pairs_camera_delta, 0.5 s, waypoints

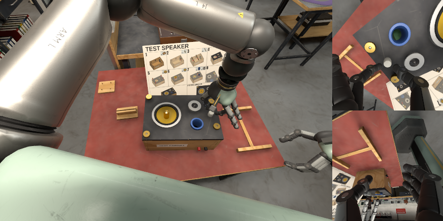R 430 145 508, -56 38 73, -12 84 -52, 70, tips 0 -45 145, 23 44 147, 0 43 147, -23 43 147. L 185 -4 574, 0 53 85, -80 -51 32, 23, tips 0 21 144, 23 -102 129, 0 -20 146, -23 -98 133. Base. Camera 1472, 0 -53 -85

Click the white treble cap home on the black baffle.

R: position x=-1 y=+0 z=+0 grip=+1 thumb thumb_x=+0 thumb_y=+0 thumb_z=+0 index index_x=+0 index_y=+0 index_z=+0 middle middle_x=+0 middle_y=+0 middle_z=+0 ring ring_x=+0 ring_y=+1 ring_z=+0 | L: position x=+0 y=+0 z=+0 grip=-17 thumb thumb_x=+0 thumb_y=-9 thumb_z=+1 index index_x=+0 index_y=+0 index_z=+0 middle middle_x=+0 middle_y=+9 middle_z=+1 ring ring_x=+0 ring_y=-4 ring_z=-4 | base forward=+0 left=+0 turn_left=+0.0
